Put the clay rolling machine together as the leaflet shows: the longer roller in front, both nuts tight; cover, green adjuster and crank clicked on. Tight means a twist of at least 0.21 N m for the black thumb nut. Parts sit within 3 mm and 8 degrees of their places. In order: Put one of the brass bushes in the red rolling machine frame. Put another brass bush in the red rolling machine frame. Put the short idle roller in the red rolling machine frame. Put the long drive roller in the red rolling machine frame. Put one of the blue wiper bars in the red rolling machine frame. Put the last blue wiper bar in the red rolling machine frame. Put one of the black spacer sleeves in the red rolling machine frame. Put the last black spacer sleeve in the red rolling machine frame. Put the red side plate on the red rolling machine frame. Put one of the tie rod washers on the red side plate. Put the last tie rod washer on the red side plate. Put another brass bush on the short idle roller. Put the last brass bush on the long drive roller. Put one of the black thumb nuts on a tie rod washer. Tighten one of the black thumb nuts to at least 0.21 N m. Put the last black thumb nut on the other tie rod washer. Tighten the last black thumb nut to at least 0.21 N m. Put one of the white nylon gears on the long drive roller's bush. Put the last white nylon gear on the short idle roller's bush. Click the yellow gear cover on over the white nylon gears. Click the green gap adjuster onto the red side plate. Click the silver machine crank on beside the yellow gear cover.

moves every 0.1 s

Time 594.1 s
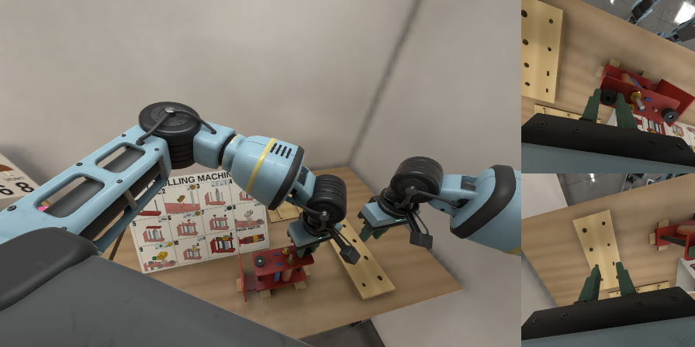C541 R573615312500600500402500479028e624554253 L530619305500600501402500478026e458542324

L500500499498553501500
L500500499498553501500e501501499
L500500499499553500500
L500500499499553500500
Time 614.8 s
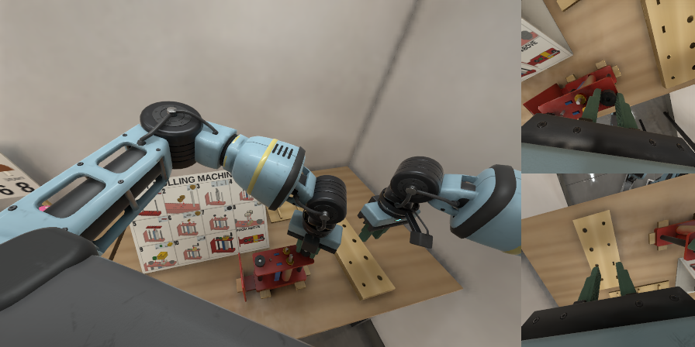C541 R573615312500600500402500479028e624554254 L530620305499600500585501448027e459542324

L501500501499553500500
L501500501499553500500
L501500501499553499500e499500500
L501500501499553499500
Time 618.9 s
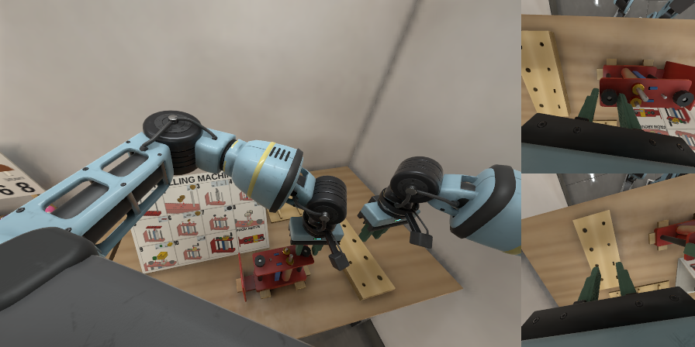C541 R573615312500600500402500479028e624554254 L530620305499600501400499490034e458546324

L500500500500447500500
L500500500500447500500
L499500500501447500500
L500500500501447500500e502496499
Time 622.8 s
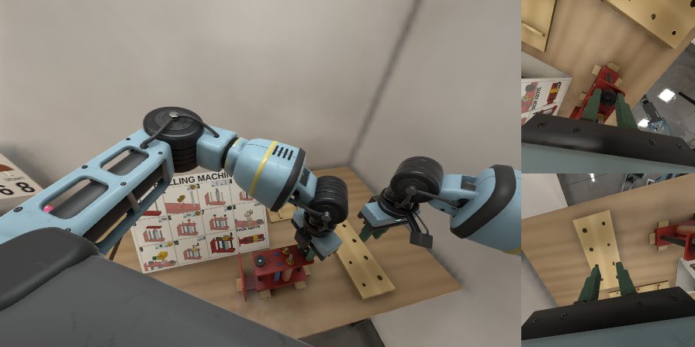C541 R573615312500600500402500479028e624554254 L530620305497600500544501410026e459544324

L501500501499528499500
L501500501499527500500
L501500501499527500500
L501500501498527499500
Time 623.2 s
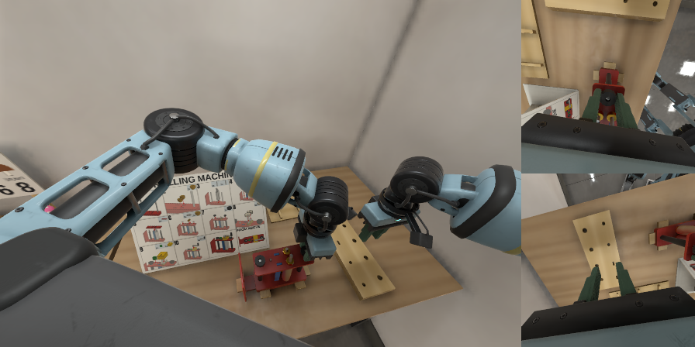C541 R573615312500600500402500479028e624554254 L530620305497600501504501400026e459545324

L501500501498527499500
L501500501499527500500
L501500501499528500500e500498499
L501500501499528500500
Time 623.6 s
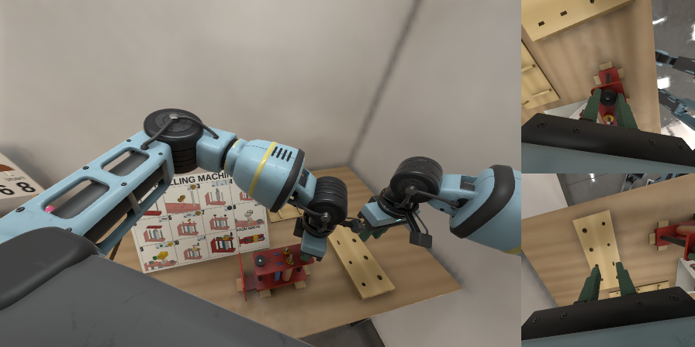C541 R574615312500600500402500479028e624555254 L530620306498600501463500407026e459545324

L501500501499527500500
L501500501499527500500
L501500501499527500500
L501499501498527500500
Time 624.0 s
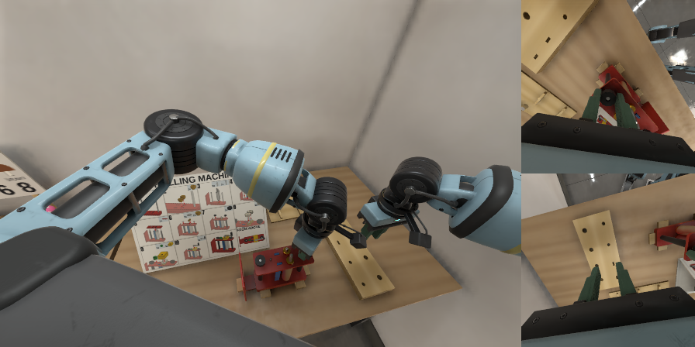C541 R574615312500600500402500479028e624555254 L530620306499600502429500429026e459545324

L501499501498527500500
L501499501499527500500
L501499501499528500500
L502499501499528500500
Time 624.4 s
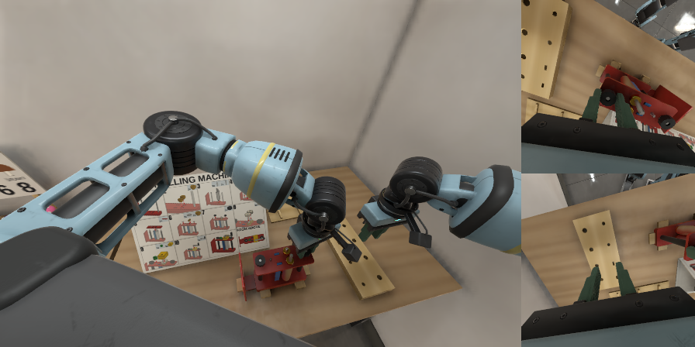C541 R574615312500600500402500479028e624555254 L530620306499600501407500463026e458546325

L502499502499527500500
L502499502499527500500
L502499501500528500500
L502499501500528500500e502497500
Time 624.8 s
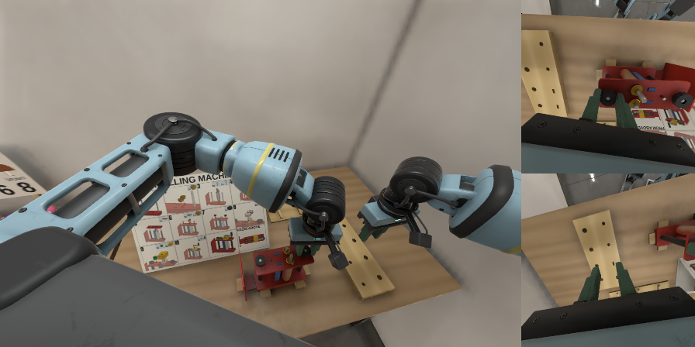C541 R574615312500600500402500479028e624555254 L530620305499600500400499504026e458547325

L502499501500527500500
L502499501500527500500
L502499501500528500500
L502499501499528500500
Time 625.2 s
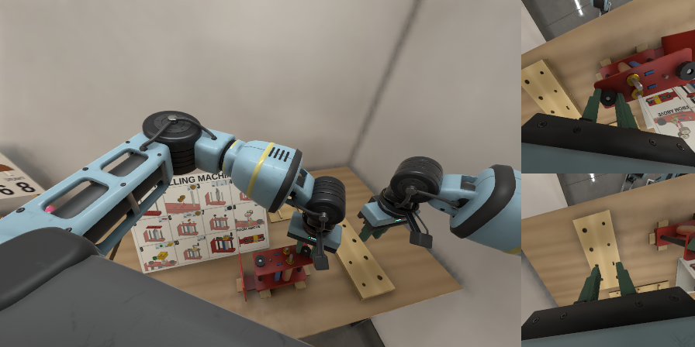C541 R573615312500600500402500479028e624554254 L530620305500600500410499543026e458546325

L502499501499527500500
L502499501500523500500
L500500500500500500500
hold
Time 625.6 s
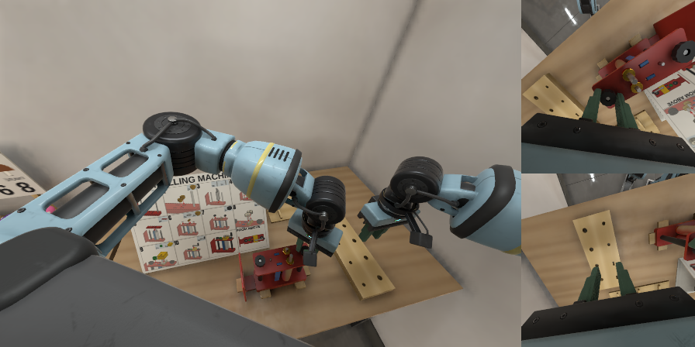C541 R573615312500600500402500479028e624555254 L530620305499600500418499557026e458547324

hold
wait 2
L501500500500501500500
L500500500500507500500
L500500501500514500500
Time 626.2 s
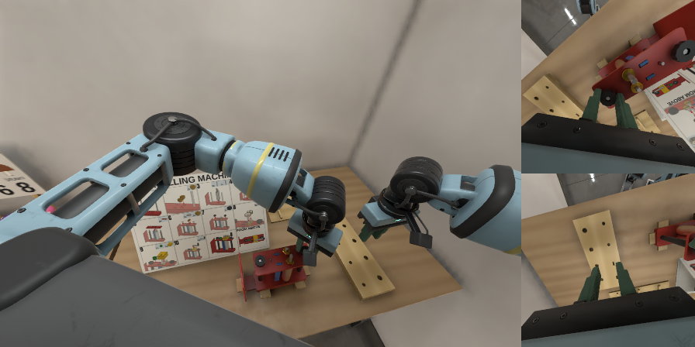C541 R573615312500600500402500479028e624555254 L530620305499600500421499562026e458547325

L500500501500511500500
hold
hold
L500500501500501500510
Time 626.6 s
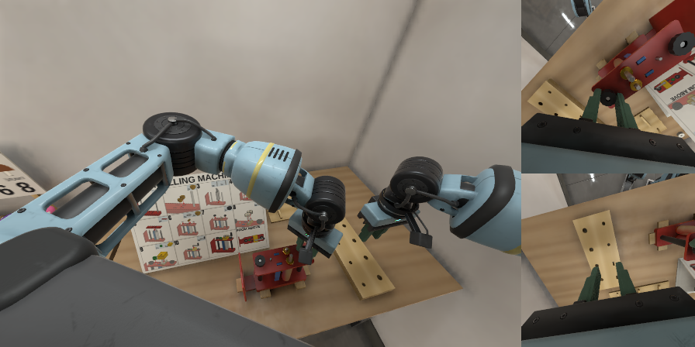C541 R573615312500600500402500479028e624555254 L530620305499600500425499566026e458547325

L500500501500501500509
L500500500
hold
L500498499
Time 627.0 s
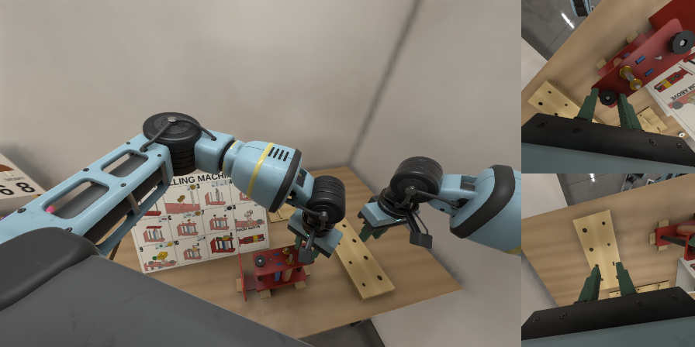C541 R573615312500600500402500479028e624555254 L530620305499600500426499567035e458547324

L500490500
L499480501500500500507
L489475503500499500500
L476474505500497500500
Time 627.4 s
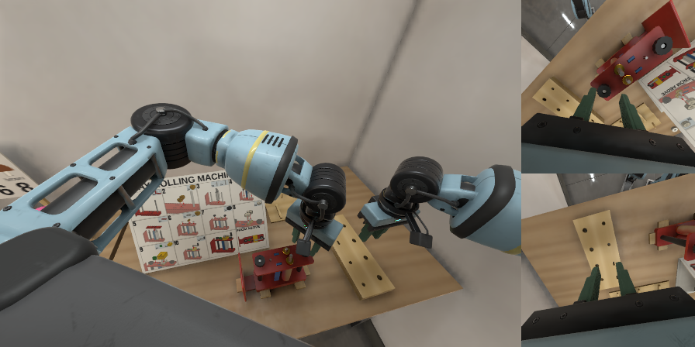C541 R573615312500600500402500479028e623554254 L526611306499600500425499566042e455543325

L459481508500494500500
L446489510500493500500e445489504
L439497510499492500500e438493500
L437501508499491500500
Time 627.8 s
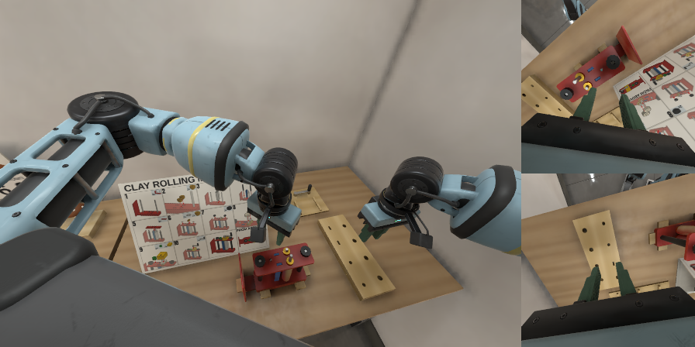C541 R573615312500600500402500479028e624555253 L502607310500600500418500557042e432538326

L437504506500492501500
L438507504500492501500
L438508503500491501500e436505478
L438510501500492501500e438506472
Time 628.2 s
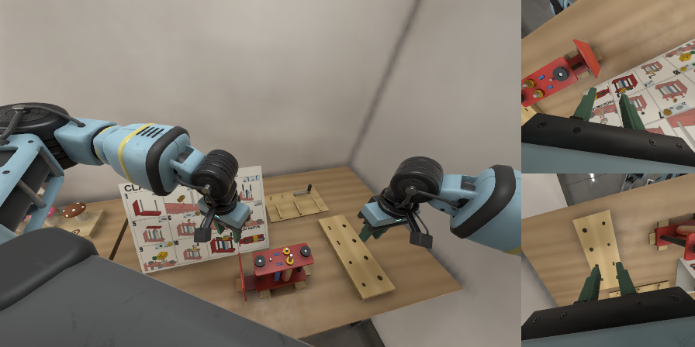C541 R573615312500600500402500479028e624555253 L475610312500600500411500546042e403540319

L438511499500492500500e438510464
L438513498500491500500e439513457
L440513496500492501500
L439515494500492501500
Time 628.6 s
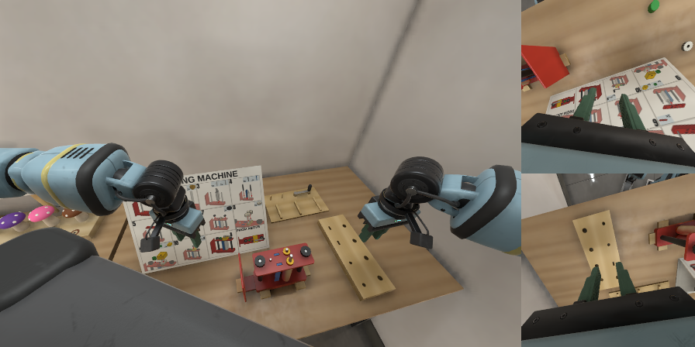C541 R573615311500600500402500479028e624554253 L448616311500600500406500534042e376545300

L440515493500492500500
L441517491500492500500
L441519489500492501500
L442520489500492501500
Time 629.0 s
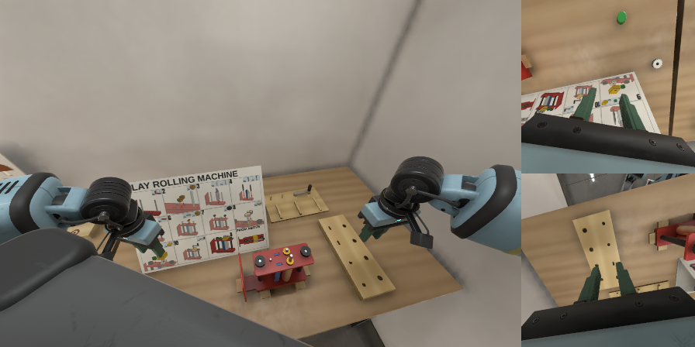C541 R573614311500600500402500479028e624554253 L421624307500600500403500523042e358552271

L443522488500492501500e485508436
L444525486500492501500e491506440
L449528486500493500500e496503450
L454530486500494500500e499499462
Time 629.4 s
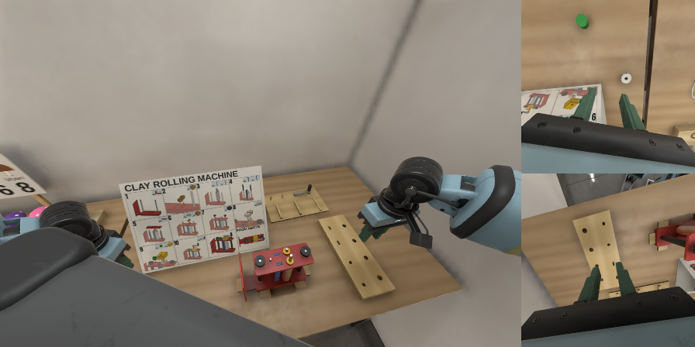C541 R573615312500600500402500479028e624555254 L398636301501600500401501511042e354555245

L466527490500495501500e500499479
L479523493500497501500e500496495
L490517497e499493503
L496511499e500495508
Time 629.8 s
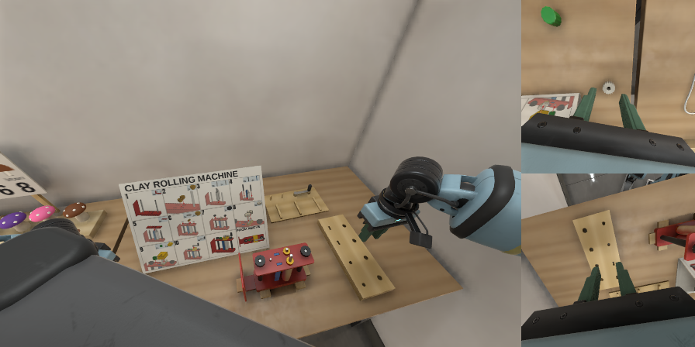C541 R573615312500600500402500479028e624555253 L389645299500600500400500508042e354554240

L499505500e500498505
Le500499501
hold
hold
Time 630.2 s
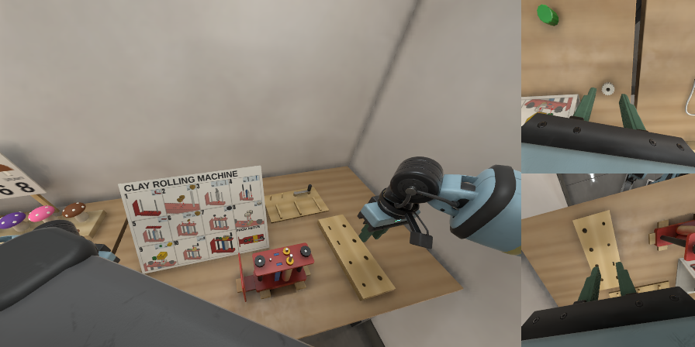C541 R573615311500600500402500479028e624555253 L389646298500600500400500508042e353553241

hold
hold
hold
L500510500500499500500e500498510
L500519501e500495520
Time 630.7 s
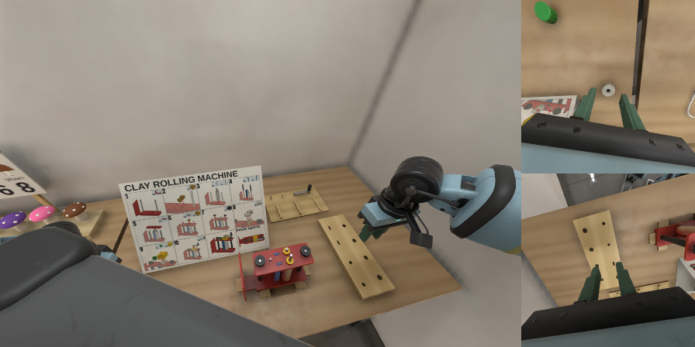C541 R573615312500600500402500479028e624555254 L389649299500600500400500507042e353552243

L499520501500499500500e500493521
L500517501e501496519
L500510500e501496513
Le500498503
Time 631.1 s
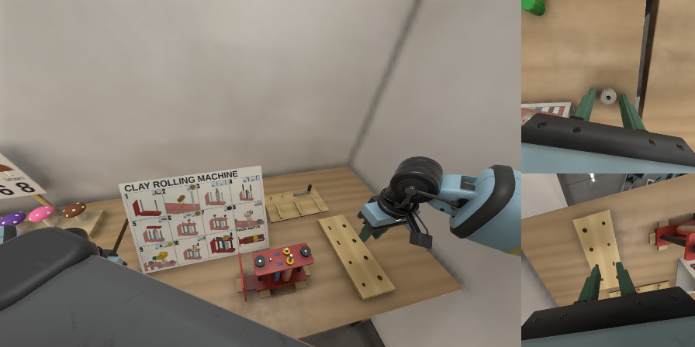C541 R573615312500600500402500479028e624554253 L389655299500600500400500506042e354550251

L500500500
hold
L500500500500500500471
hold
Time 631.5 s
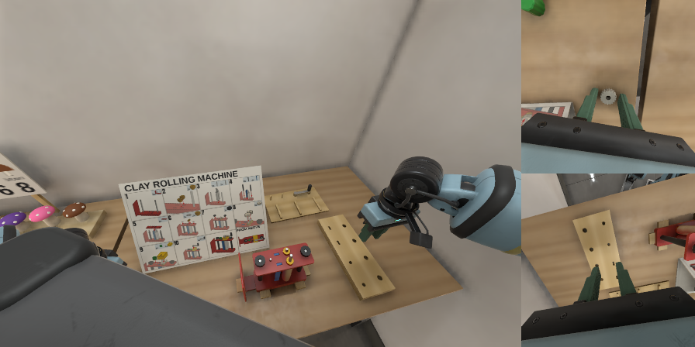C541 R573615312500600500402500479028e624554253 L389655299500600500400500506030e354550251

hold
hold
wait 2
L500498500
L500489500
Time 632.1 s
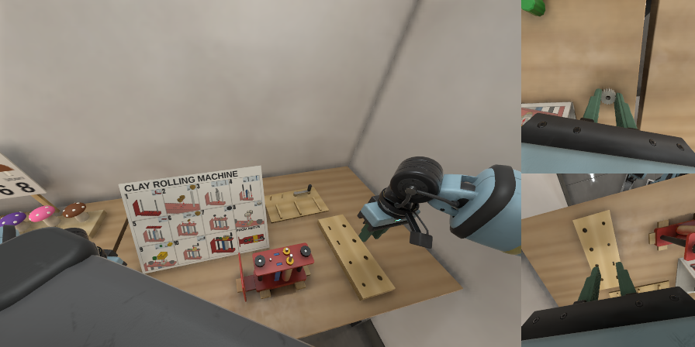C541 R573615312500600500402500479028e624554253 L389654299500600500400500506024e354550251

L502478501
L511466503500499500500
L520458506500498500500e500499490
L532458510500497500500e501504505
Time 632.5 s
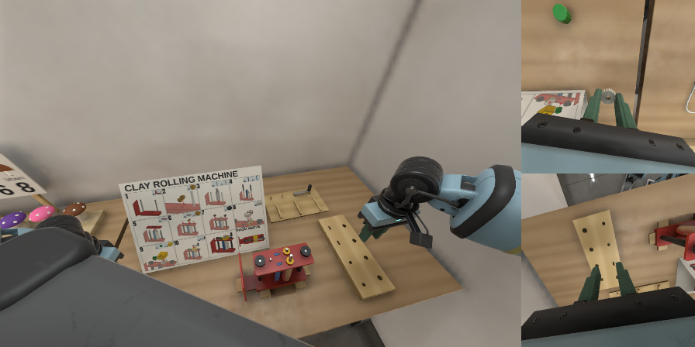C541 R573615312500600500402500479028e624555254 L394640300500600500400500504024e353548245

L544461513500497500500e501506522
L552465513499497500500
L554471512499496500500
L557475512500496500500
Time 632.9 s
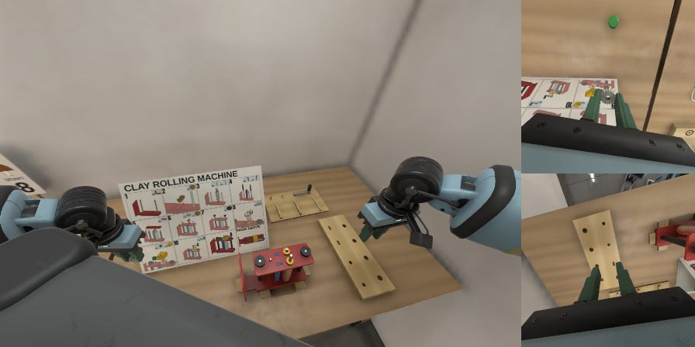C541 R573615312500600500402500479028e624554253 L415625305500600500400500499024e355551260

L559478511500496500500
L559481508500496500500
L561483506500496499500e536498566
L561485504500495499500e543494563
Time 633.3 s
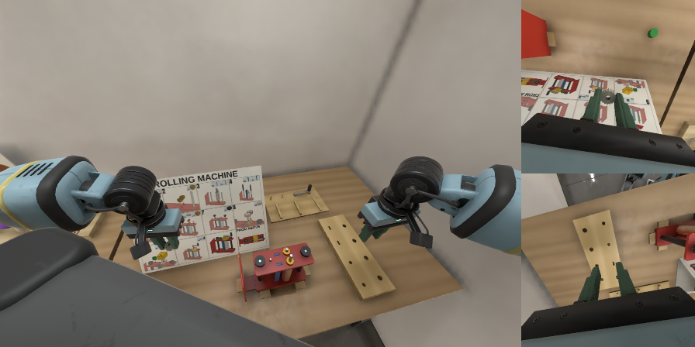C541 R573615312500600500402500479028e624554253 L441616309499600500400499493024e367551290

L562486502500495500500e551492561
L562489500500496500500e557493555
L562490498500496499500e560494546
L562490496500495499500e562495538
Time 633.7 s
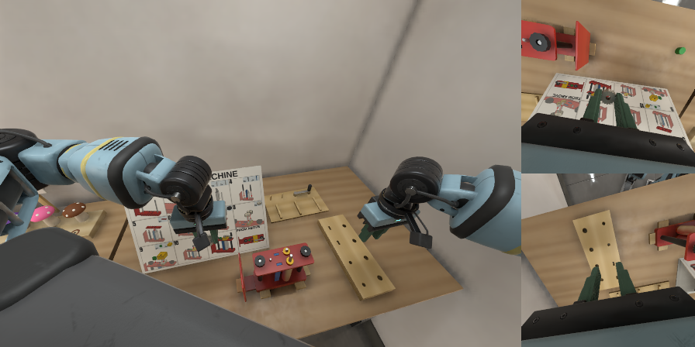C541 R573615312500600500402500479028e624555253 L469610309499600500401499486024e392548314

L562492494500495499500e566495532
L562494492500496499500
L562494490500496500500
L560496488500496500500
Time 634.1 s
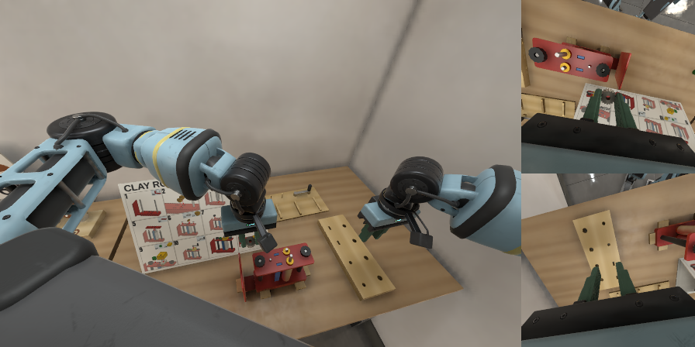C541 R573614312500600500402500479028e624554253 L496607305499600500402499479024e423546326

L555499487500496499500
L543500489501497499500
L531502492e533498498
L519504496500499499500
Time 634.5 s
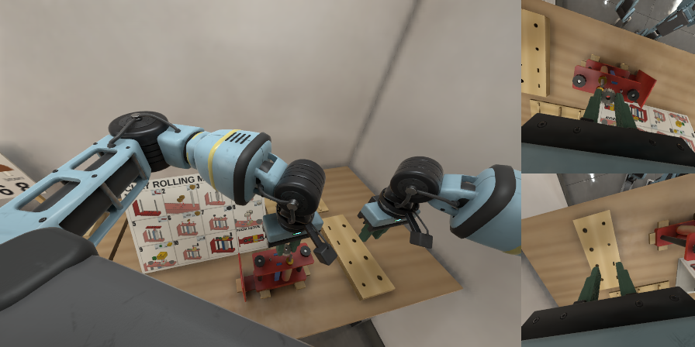C541 R573615312500600500402500479028e624554254 L516607300499600500403499475024e444546327

L509505498
hold
hold
hold
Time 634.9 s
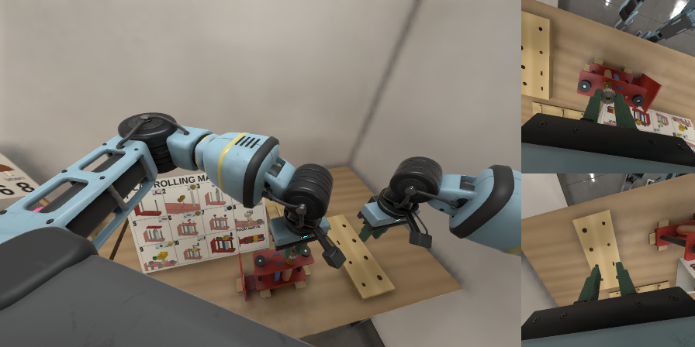C541 R573615312500600500402500479028e624555254 L519608300500600500404500474024e447547327

L500500500
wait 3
L500501500
L500503500
L500504500
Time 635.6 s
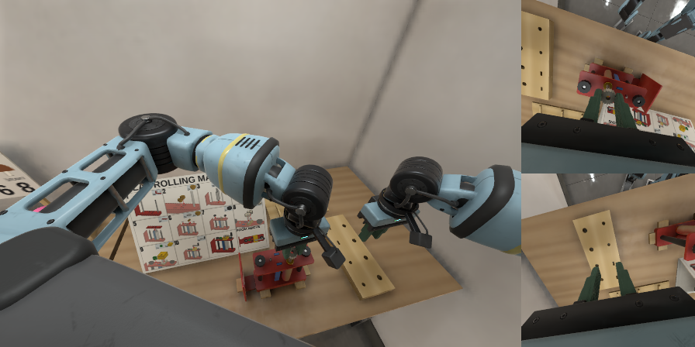C541 R573615312500600500402500479028e624555254 L519609300500600500403500474024e447548327

L500504500
L500505500
L500505500
L500505500
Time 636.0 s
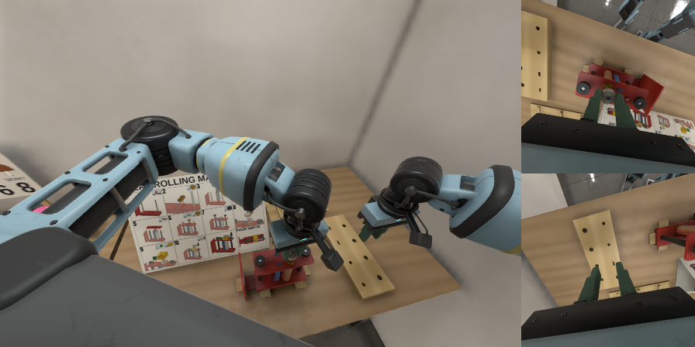C541 R573615312500600500402500479028e624555254 L519611300500600500403500474024e447549327

L500505500
L500505500
L500505500
L500505500
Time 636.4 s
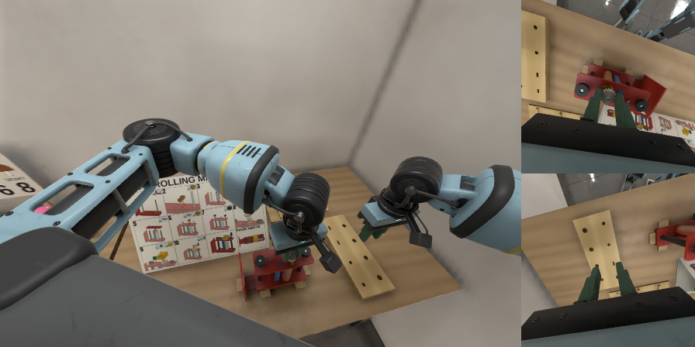C541 R573615312500600500402500479028e624555254 L519614300500600500404500474024e447550327

L500505500
L500505500
L500505500
L500505500
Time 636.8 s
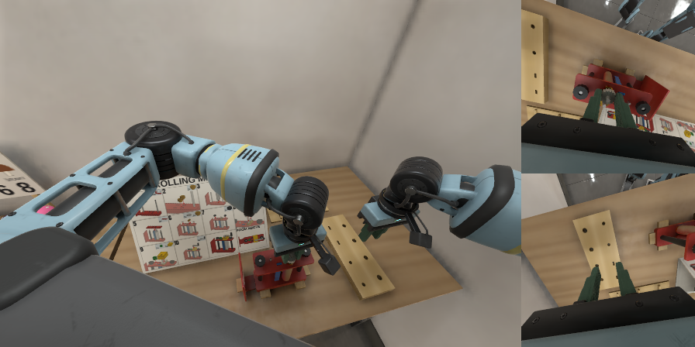C541 R573615312500600500402500479028e624555254 L519616300500600500404500474024e447551327

L500505500
L500505500
L500505500
L500505500
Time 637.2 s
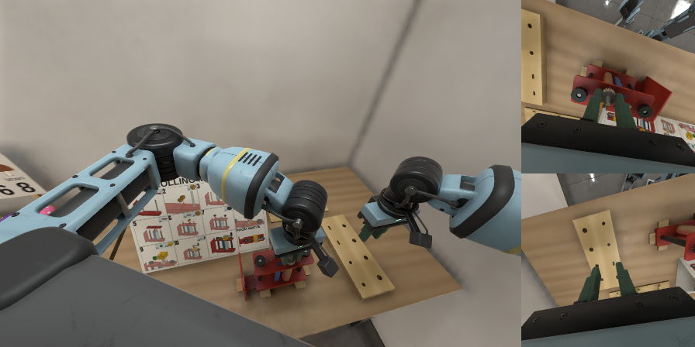C541 R573615312500600500402500479028e624555254 L519618300500600500403500474024e447553327

L500505500
L500504500
hold
hold
L500502500
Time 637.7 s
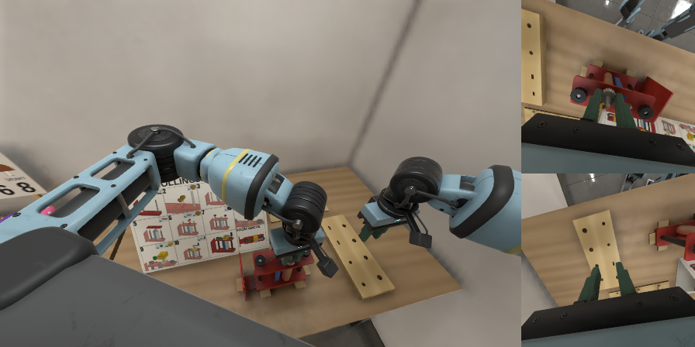C541 R573615312500600500402500479028e624555254 L519619300500600500403500474024e447553327

L500501500500500500510
L500501500500500500509
hold
hold
L500498500
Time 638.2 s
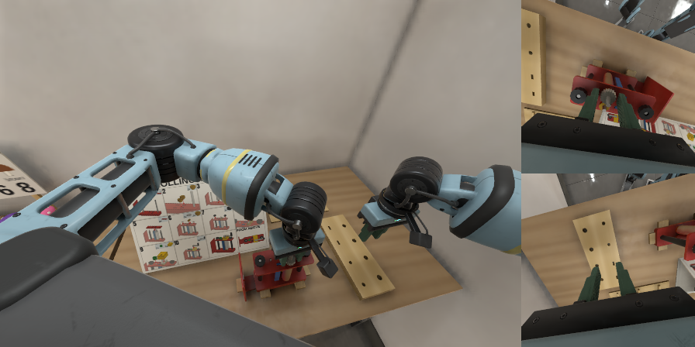C541 R573615312500600500402500479028e624555254 L519619300500600500403500474033e447553327

L500492500
L500483500
L500475500
L500471500
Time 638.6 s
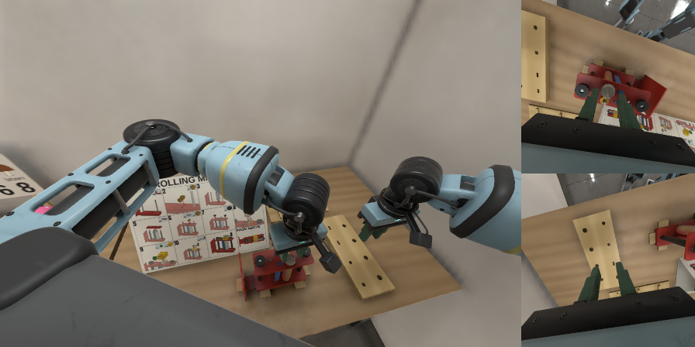C541 R573615312500600500402500479028e624555254 L519612300500600500403500474033e447550327

L500474500
L500479500
L500485501
L500491501
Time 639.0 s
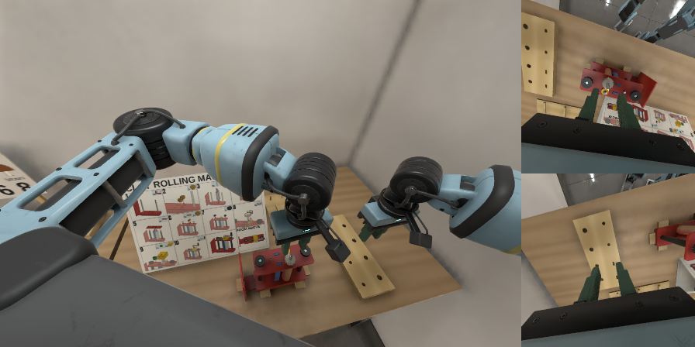C541 R573615312500600500402500479028e624555254 L518602300500600500403500474033e446545327

hold
L500499500
hold
hold
B500500499
